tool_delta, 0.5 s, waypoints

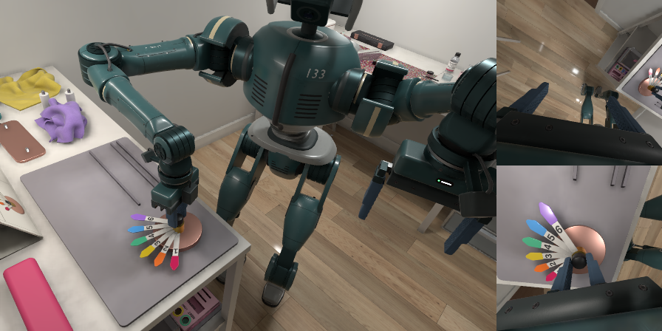R -94 600 500, 0 100 0, 42 0 91, 26. L 268 342 300, 0 100 0, -90 0 43, 110. Base. Camera 664, 8 65 76, 99 -12 0

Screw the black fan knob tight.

R500500500500500622474 L500500500
